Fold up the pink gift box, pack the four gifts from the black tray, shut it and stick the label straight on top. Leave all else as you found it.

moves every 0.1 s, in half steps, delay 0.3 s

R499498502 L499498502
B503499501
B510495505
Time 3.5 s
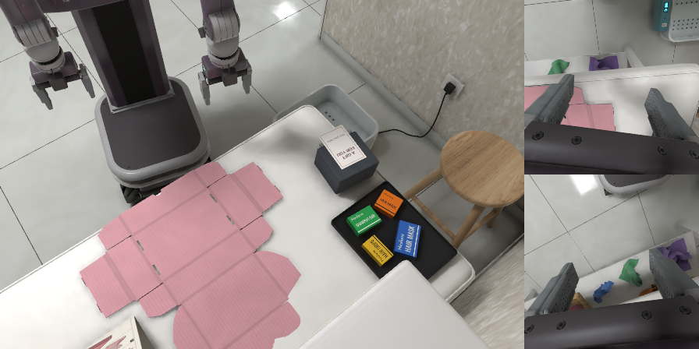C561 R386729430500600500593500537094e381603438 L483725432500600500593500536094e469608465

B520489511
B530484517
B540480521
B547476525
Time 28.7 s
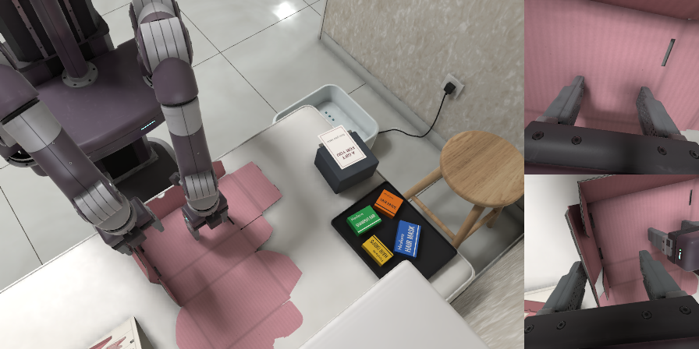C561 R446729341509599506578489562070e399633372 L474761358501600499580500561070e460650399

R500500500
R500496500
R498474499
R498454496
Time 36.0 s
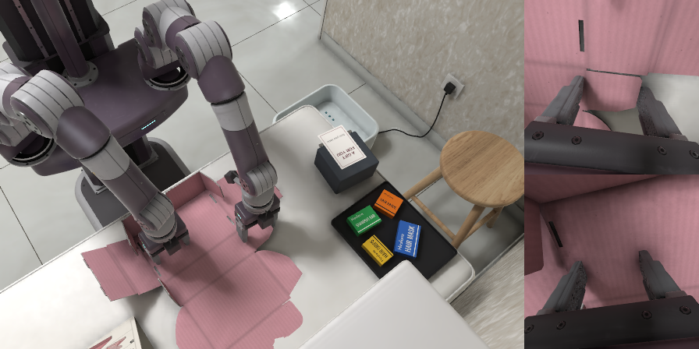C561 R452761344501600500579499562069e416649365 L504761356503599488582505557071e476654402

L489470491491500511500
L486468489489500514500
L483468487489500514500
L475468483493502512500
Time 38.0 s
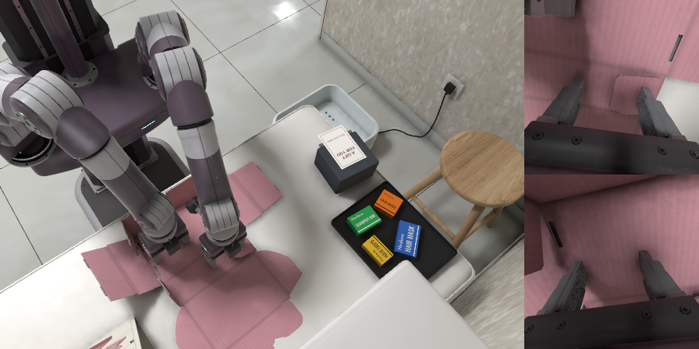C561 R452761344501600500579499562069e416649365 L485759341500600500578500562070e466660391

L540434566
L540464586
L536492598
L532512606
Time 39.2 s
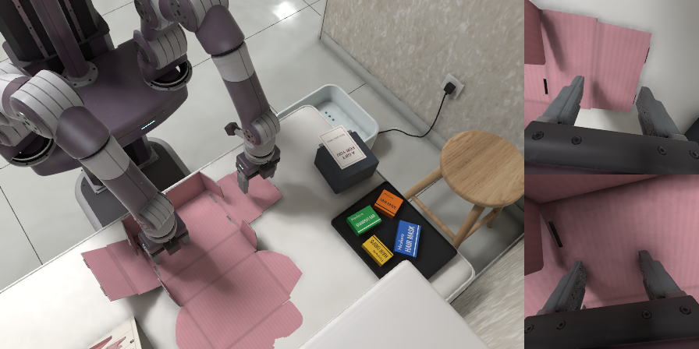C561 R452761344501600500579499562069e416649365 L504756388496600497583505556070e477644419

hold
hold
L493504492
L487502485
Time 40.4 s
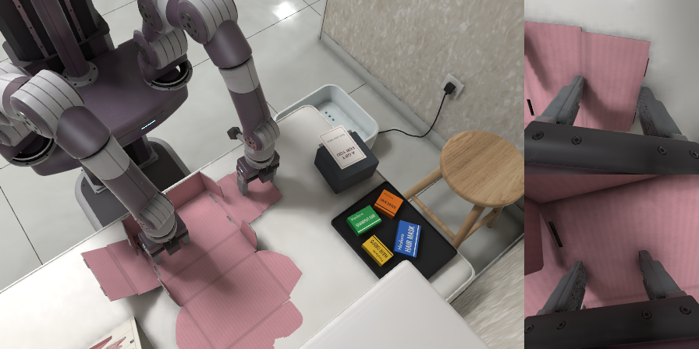C561 R452761344501600500579499562069e416649365 L503762388497600498584504554072e478646416

L499500492486486492500
L499498489494474498500
L499490489496480505500
L496478492494492508500
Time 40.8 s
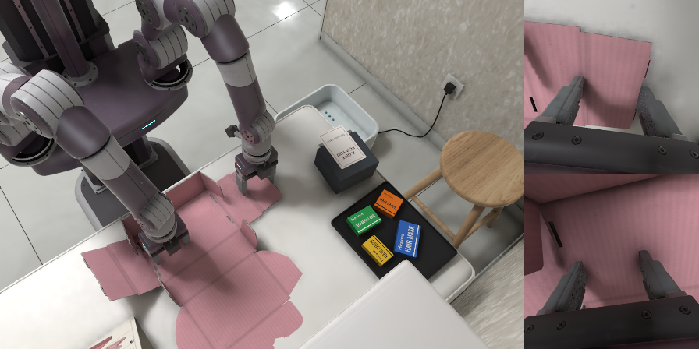C561 R452761343501600500579499562069e416649365 L503761388503599488582504557071e477645419

L493470492491500511500
L490466493489502514500
L489466491489502514500
L489464489490502513500
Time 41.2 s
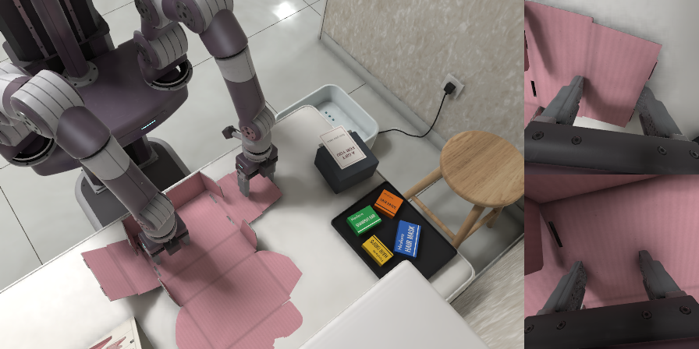C561 R452761343501600500579499562069e416649365 L503757387500599485577510563072e476643421

L484454485488504519500
L477442480485506523500
L469438474488506526500
L463438469495506524500
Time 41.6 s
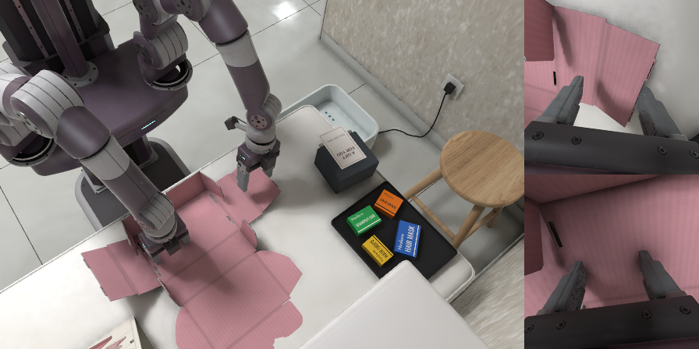C561 R452761343501600500579499562069e416649365 L501749385489597478576522561071e475639426

L457442464503504515500
L452450461508502506500
L447462457512500497500
L446470456515500491500
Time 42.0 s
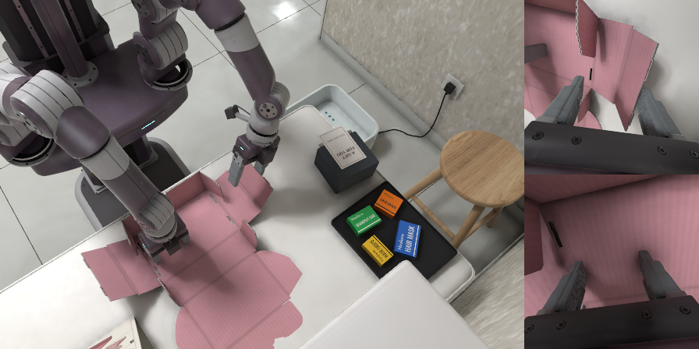C561 R452761343501600500579499562069e416649365 L494736380475594476574535557070e471636428

L447480454515500484500
L447490454516502479500
L445498453516502479500
L447504457513500483500
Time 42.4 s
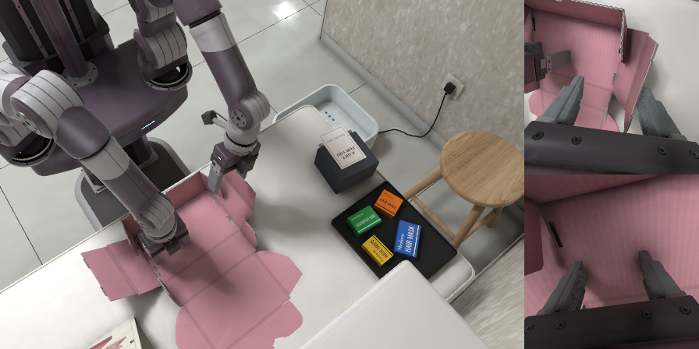C561 R452761343501600500579499562069e416649365 L483730371482597486576523561070e462633425

L466504472507500490500
hold
hold
hold
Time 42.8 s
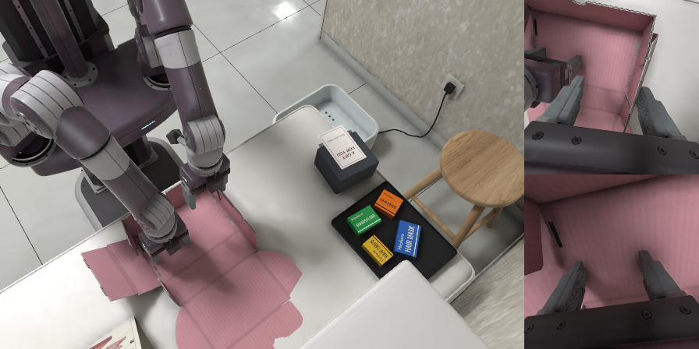C561 R452761343501600500579499562069e416649365 L472730363495600496579507561070e456634418

hold
L508478496493520490524
L518458493487542480500
L534474486490556477500
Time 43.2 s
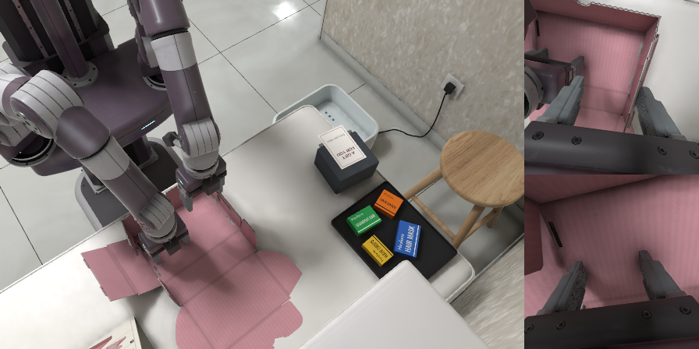C561 R452761343501600500579499562069e416649365 L472730363494600495579507561070e456634418

L549504475496558479500
L558520471497558480500
L558522471499558482500
L547526478503560487500
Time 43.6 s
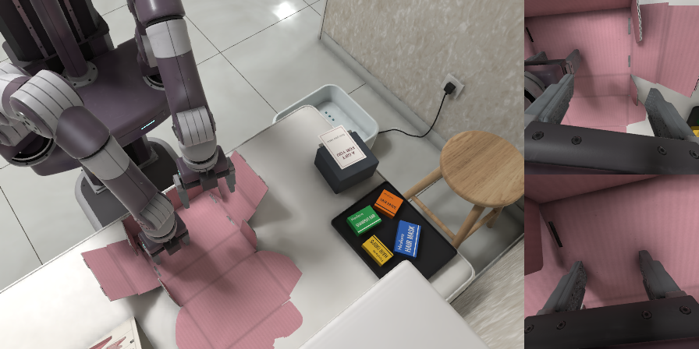C561 R452761343501600500579499562069e416649365 L479725360506599488596497529094e455632421

L536530482506560492500
L531532486509560495500
L531532486511560496500
L530534488511560499500
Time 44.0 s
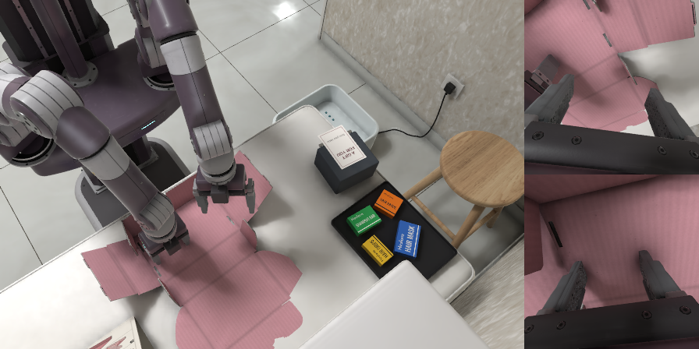C561 R452761343501600500579499562069e416649365 L489731355510599486598488485094e460636415

L529534489510560500500
L525540491514558505500
L519548495517554508500
L511572499512538507500
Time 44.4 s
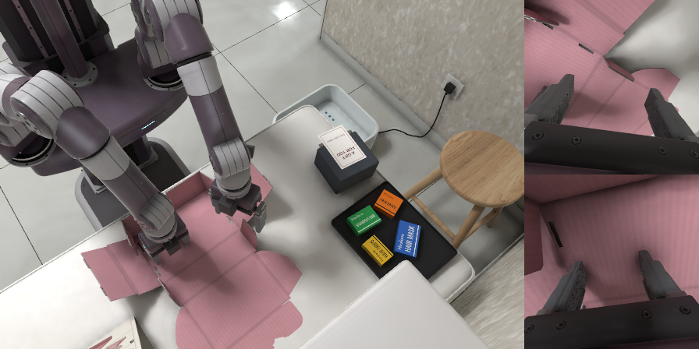C561 R452761343501600500579499562069e416649365 L495738353506599491582490443094e466642409

L502584501508520503500
L489546514
L478492529
L470460535502500501500
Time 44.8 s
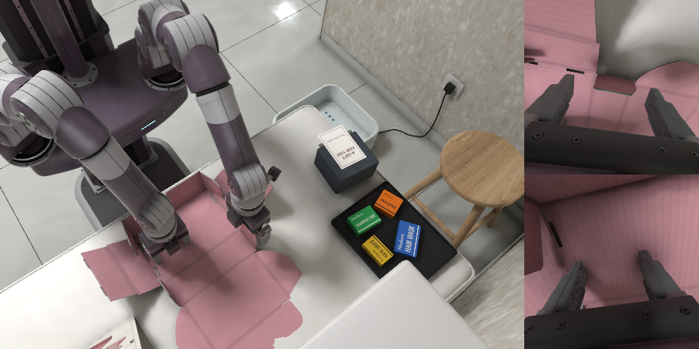C561 R452761343501600500579499562069e416649365 L498752352500600500562500422094e472653400

L466458542508500506500
L458464551514500511500
L455474559519500515500
L454490560517500513500
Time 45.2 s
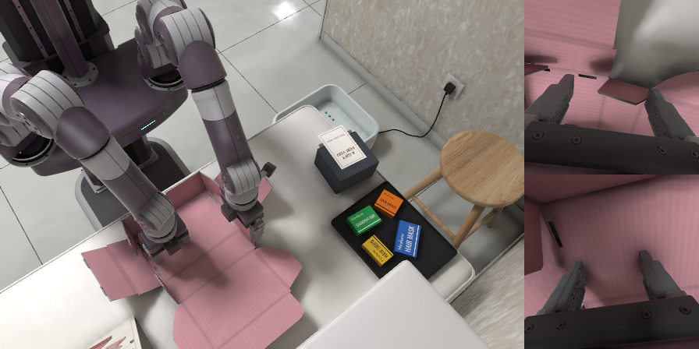C561 R452761343500600500579499562069e416649365 L493746358499600501562501421094e468646405

L458504558513498510500
L469510544
L481510525505500504500
L490514513498500499500
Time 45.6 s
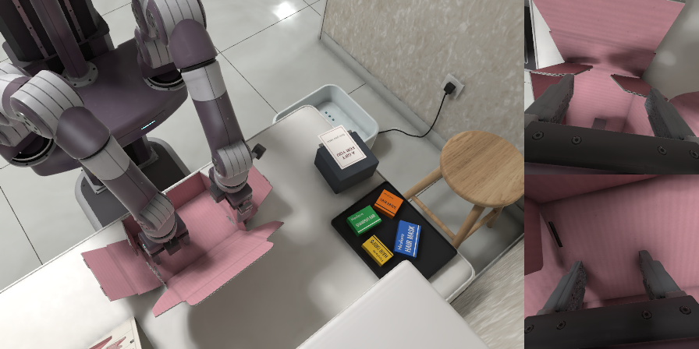C561 R452761343501600500579499562069e416649365 L485742370493599509561511422094e465641411

L495518504494500495500
L495518496494500495500
L493516487497500498500
L489516481498500499500
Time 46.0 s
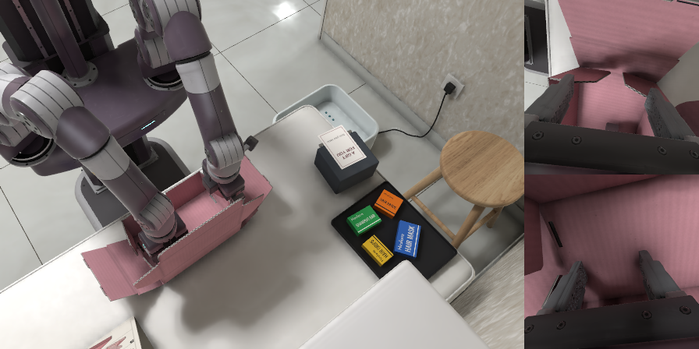C561 R452761343501600500579499562069e416649365 L482744373495600506561508421093e463639413

L490518480498500499500
L493518490500500500500
hold
hold
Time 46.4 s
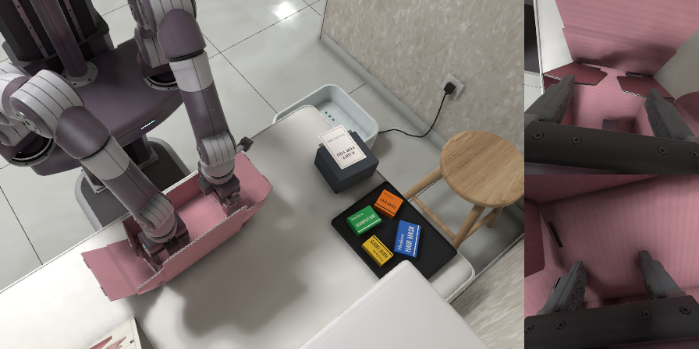C561 R452761343501600500579499562069e416649365 L481744369498600501562502421093e461639413

hold
R497472500502498501460 L499522502503498502478
R493426500 L500528503
R480396490 L499522504
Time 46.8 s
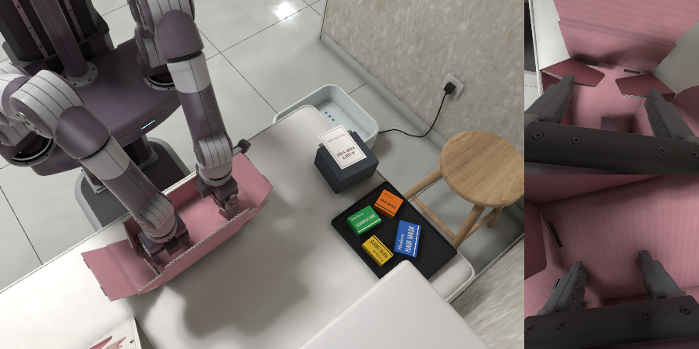C561 R452761343501600500579499562069e416649365 L480744368499600501561501421093e461639413

R460400480 L498520506504500501500
R441420462
R426442448500500500500
R416466438501502498500
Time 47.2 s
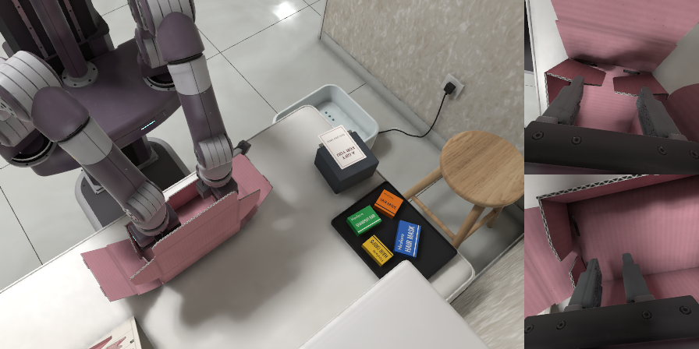C561 R448743342501600501578499562029e406639369 L480745368499600500562501421070e461639413

R411482432505500496500
R408492429506500495500
R408498429508500493500
R411506432511500489500
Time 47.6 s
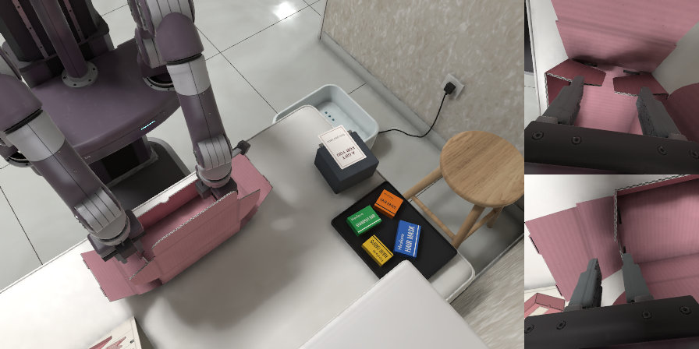C561 R431735329504600502578496562029e394634367 L480745368500600501562501421070e461639413

R418520437516500482500
R440552454523500470500
R464578475527500465500
R484558488518502476500
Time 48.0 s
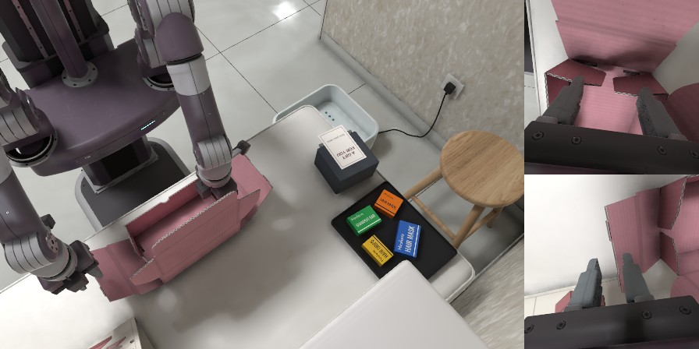C561 R413736315513598511577482561029e384636356 L480745368500600501562501421070e461639413

R495524496
R500502500498500499500
hold
hold
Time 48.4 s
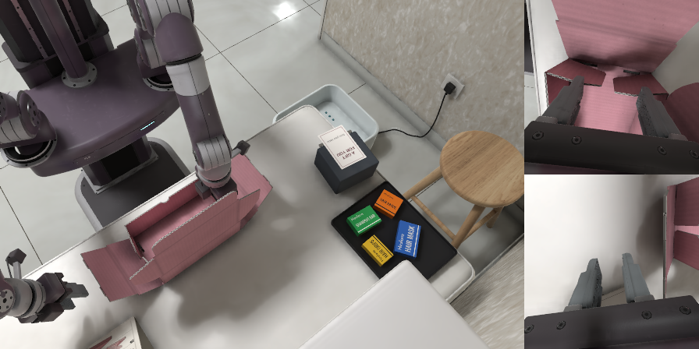C561 R408747311530592524573462557029e380645344 L480745368500600501562501421070e461639413

hold
hold
R503500502
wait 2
R502498501
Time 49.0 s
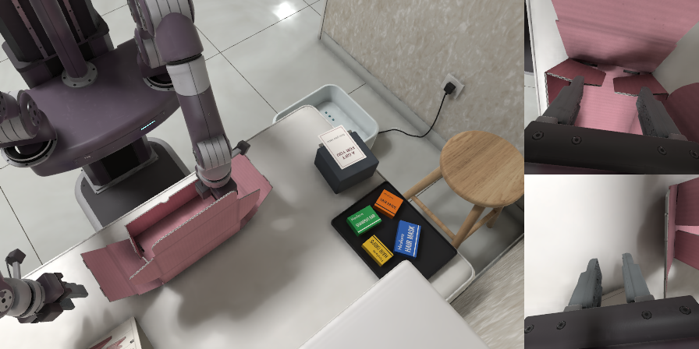C561 R408747311530593523572462558029e379645344 L480745368500600501562501421070e461639413

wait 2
R516500512500500500530 L499522504502500501495
R530498523 L499522504500500500500
R541478532
R546458535
